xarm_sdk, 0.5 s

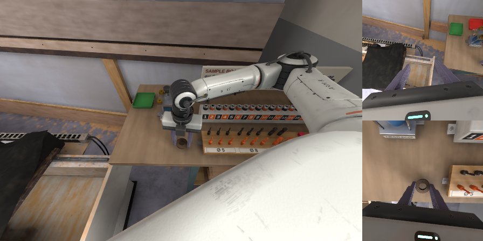R 369 -153 30, 0 0 -100, -57 -82 0, 47. L 450 310 325, 49 -9 -87, -17 -99 1, 85. Base. Head -26 50. Camera 139 -34 489, 57 -29 -77, -45 -90 0
right.set_servo_cartesian([369.2, -152.7, 30.2, -179.9, -0.1, -34.5])
right.set_gripper_position(312)
left.set_servo_cartesian([449.8, 310.1, 324.7, 179.6, -30.1, -9.5])
left.set_gripper_position(561)
base.move(0.0, 0.0, 0.0)
head.move(-26.5, 50.1)

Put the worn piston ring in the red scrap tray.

right.set_servo_cartesian([369.1, -152.1, 131.8, -179.8, -0.2, -34.5])
right.set_gripper_position(246)
left.set_servo_cartesian([449.8, 310.2, 324.7, 179.6, -30.1, -9.5])
base.move(0.1, 0.0, 0.0)
